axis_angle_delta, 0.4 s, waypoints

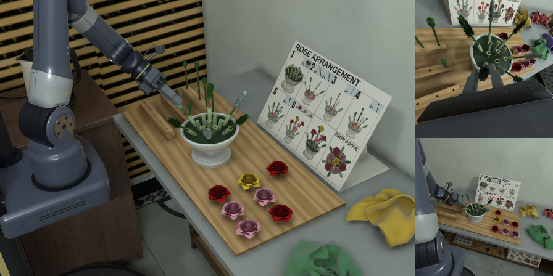R 446 48 1003, 52 -51 -68, -10 -83 55, 28. Base. Camera -77 -1223 1841, 35 73 -58, 88 -47 -6

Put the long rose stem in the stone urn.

position: -0.9 3.8 4.0; rotation: 0.82 0.57 -0.09 2.9; gripper: 3.6
base: 0.0 0.0 0.0
